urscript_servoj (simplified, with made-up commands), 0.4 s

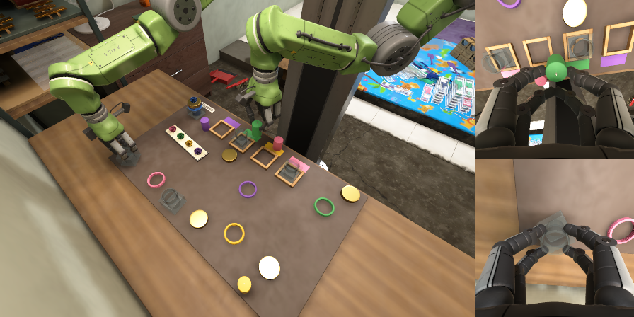R joints 10 41 15 26 150 97 43, 636 -297 68, 0 0 -100, -13 99 0, 24, tips 18 -19 146, 18 20 146, -18 20 146, -18 -18 147. L joints -39 -38 63 86 124 143 -117, 311 12 145, 0 1 -100, -18 -98 -1, 25, tips 18 22 146, 18 -19 146, -18 -5 146, -18 6 146. Torso joints 792. Base. Camera 697 276 606, -42 -40 -81, -66 75 -3
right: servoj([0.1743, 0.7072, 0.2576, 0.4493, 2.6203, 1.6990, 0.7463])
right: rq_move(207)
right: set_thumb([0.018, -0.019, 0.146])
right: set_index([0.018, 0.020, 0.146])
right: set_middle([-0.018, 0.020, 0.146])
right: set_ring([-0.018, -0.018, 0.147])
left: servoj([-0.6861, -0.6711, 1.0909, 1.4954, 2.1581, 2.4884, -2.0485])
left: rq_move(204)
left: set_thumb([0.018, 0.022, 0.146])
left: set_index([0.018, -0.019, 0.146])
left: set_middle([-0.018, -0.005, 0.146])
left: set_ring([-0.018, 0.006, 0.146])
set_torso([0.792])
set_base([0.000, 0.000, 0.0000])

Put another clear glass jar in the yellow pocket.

right: servoj([0.1733, 0.7001, 0.2637, 0.4539, 2.6190, 1.7030, 0.7455])
right: rq_move(239)
right: set_thumb([0.018, -0.012, 0.144])
right: set_index([0.018, 0.009, 0.143])
right: set_middle([-0.018, 0.009, 0.142])
right: set_ring([-0.018, -0.006, 0.142])
left: servoj([-0.7965, -0.4687, 0.9826, 1.3805, 2.2078, 2.4321, -1.8928])
left: rq_move(233)
left: set_thumb([0.018, 0.012, 0.142])
left: set_index([0.018, -0.003, 0.141])
left: set_middle([-0.018, 0.009, 0.139])
left: set_ring([-0.018, -0.009, 0.138])
set_base([0.000, 0.000, -0.0001])
